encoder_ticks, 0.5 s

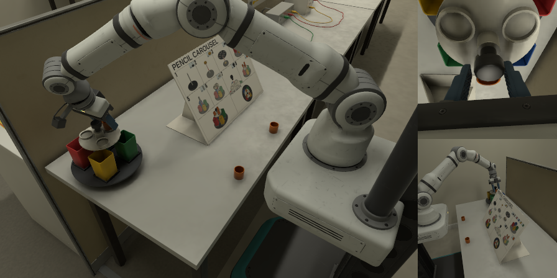R joints -33 54 67 -23 70 -57, 649 280 153, 7 -40 -91, 98 17 0, 44. Torso joints 491. Base. Camera -9 670 703, 44 -61 -66, -81 -58 -1
1675,2662,2812,1782,2848,1398,44,491,0,0,2048

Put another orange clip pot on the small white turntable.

1677,2628,2804,1787,2886,1379,58,491,0,0,2048
